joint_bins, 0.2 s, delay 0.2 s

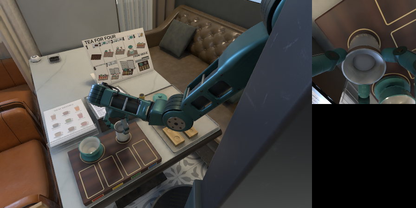R joints -81 23 74 -41 -103 -87, 216 399 116, 0 -1 -100, -94 34 0, 56, tips 0 -36 152, 31 18 152, -32 19 152. Torso joints 764. Base. Camera -259 191 726, 72 8 -69, 13 -99 2

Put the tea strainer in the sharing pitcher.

128 128 128 128 129 128 93 128 122 129 136 132 130 120 132 130 128 128 128 128
